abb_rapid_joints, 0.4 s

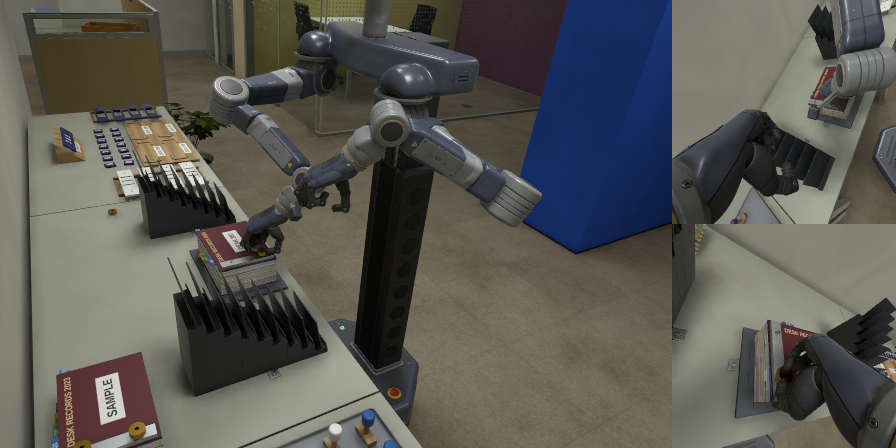R joints -20 83 -117 87 60 -92 144, 362 82 96, 0 0 -100, 88 -47 0, 10, tips 17 29 106, 18 63 108, 7 45 63, -10 42 56, -22 41 52. L joints 105 75 -64 128 103 -83 -13, 312 294 317, 0 -1 -100, -81 59 -1, 23, tips 17 -20 106, 17 -73 108, 6 -43 74, -10 -40 66, -21 -39 60. Torso joints 625. Base. Camera 745 1070 795, -45 -74 -49, -87 48 6
T_ROB_R: MoveAbsJ [-20.0,83.3,-117.2,87.4,60.3,-91.9,144.3], vmax, fine, tool0;
T_ROB_R: g_MoveTo 9.7;
T_ROB_R: Set_thumb [17.0,29.2,106.4];
T_ROB_R: Set_index [17.7,62.7,107.8];
T_ROB_R: Set_middle [6.6,45.1,63.0];
T_ROB_R: Set_ring [-10.3,42.1,56.1];
T_ROB_R: Set_little [-21.6,41.3,51.5];
T_ROB_L: MoveAbsJ [104.8,74.9,-64.5,128.3,102.6,-83.0,-13.0], vmax, fine, tool0;
T_ROB_L: g_MoveTo 22.8;
T_ROB_L: Set_thumb [16.6,-20.4,106.5];
T_ROB_L: Set_index [16.7,-73.1,107.6];
T_ROB_L: Set_middle [6.2,-43.4,74.3];
T_ROB_L: Set_ring [-9.8,-40.3,65.9];
T_ROB_L: Set_little [-21.0,-39.0,59.8];
Set_torso [624.7];
Set_base [0.0,0.0,0.0];

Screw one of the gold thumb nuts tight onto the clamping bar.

T_ROB_R: MoveAbsJ [-25.5,80.6,-112.1,72.6,74.0,-100.8,160.0], vmax, fine, tool0;
T_ROB_R: g_MoveTo 0.0;
T_ROB_R: Set_thumb [18.0,33.2,104.5];
T_ROB_R: Set_index [18.8,55.6,104.8];
T_ROB_R: Set_middle [6.6,45.1,62.9];
T_ROB_R: Set_ring [-10.5,42.2,55.7];
T_ROB_R: Set_little [-21.1,41.4,51.6];
T_ROB_L: MoveAbsJ [104.7,75.0,-64.4,128.4,102.6,-82.9,-12.8], vmax, fine, tool0;
T_ROB_L: g_MoveTo 23.1;
T_ROB_L: Set_thumb [16.0,-20.8,106.6];
T_ROB_L: Set_index [16.8,-73.0,107.8];
T_ROB_L: Set_middle [6.3,-43.8,73.6];
T_ROB_L: Set_ring [-9.9,-39.9,65.7];
T_ROB_L: Set_little [-20.7,-39.0,59.9];
